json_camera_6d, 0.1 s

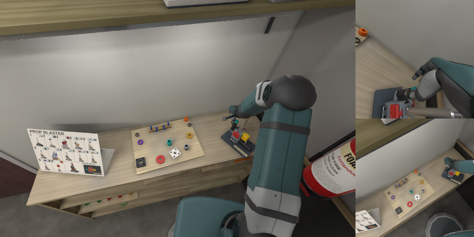R 331 5 945, 15 62 77, 4 -78 63, 20, tips 15 23 125, 15 72 126, 6 44 74. Base. Head 11 51. Camera 927, 0 -63 -78
{"arm": {"position": [0.331, 0.005, 0.945], "rotation": [-0.987, 0.063, 0.148, 0.044, -0.779, 0.626], "gripper": 0.020, "thumb": [0.015, 0.023, 0.125], "index": [0.015, 0.072, 0.126], "middle": [0.006, 0.044, 0.074]}, "base": [0.000, 0.000, 0.000], "head": [0.189, 0.895]}

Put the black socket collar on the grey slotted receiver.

{"arm": {"position": [0.315, 0.012, 0.945], "rotation": [-0.990, 0.051, 0.135, 0.044, -0.784, 0.620], "gripper": 0.043, "thumb": [0.015, 0.006, 0.125], "index": [0.015, 0.089, 0.126], "middle": [0.006, 0.044, 0.074]}, "base": [0.000, 0.000, 0.000], "head": [0.189, 0.895]}
